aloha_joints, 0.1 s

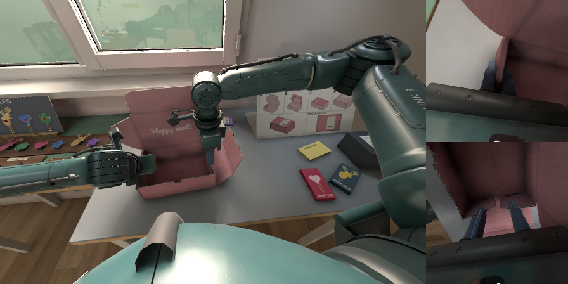R joints 103 31 -103 110 98 -81 -10, 401 -85 76, 0 0 -100, 100 -4 0, 43. L joints 82 42 -97 130 39 -84 91, 438 116 36, 60 -3 -80, -5 -100 0, 9. Torso joints 279. Base. Head -15 45. Camera 106 -21 430, 69 -18 -70, -26 -97 0
[1.424, 0.726, -1.700, 2.270, 0.688, -1.458, 1.589, 0.08, 1.792, 0.536, -1.794, 1.927, 1.716, -1.406, -0.170, 0.39, 0.279, 0.000, 0.000, 0.000, -0.261, 0.783]

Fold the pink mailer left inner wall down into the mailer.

[1.395, 0.699, -1.737, 2.232, 0.623, -1.463, 1.588, 0.08, 1.777, 0.533, -1.803, 1.916, 1.717, -1.401, -0.183, 0.40, 0.278, 0.000, 0.000, 0.000, -0.260, 0.783]
